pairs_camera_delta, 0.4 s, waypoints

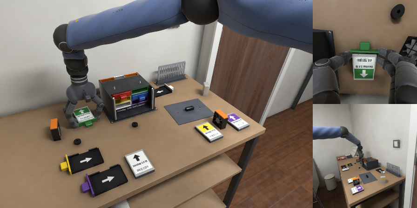R -300 62 892, -5 83 56, -85 26 -46, 69, tips 0 -47 176, 15 46 178, -15 44 178. Base. Camera 1388, 4 -83 -56

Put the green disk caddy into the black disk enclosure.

position x=+1 y=-47 z=-33 rotation rx=-0.4 ry=-0.2 rz=+0.2 grip=-18 thumb thumb_x=+0 thumb_y=+38 thumb_z=-12 index index_x=+0 index_y=-31 index_z=-7 middle middle_x=+0 middle_y=-31 middle_z=-7 | base forward=+0 left=+0 turn_left=+0.0
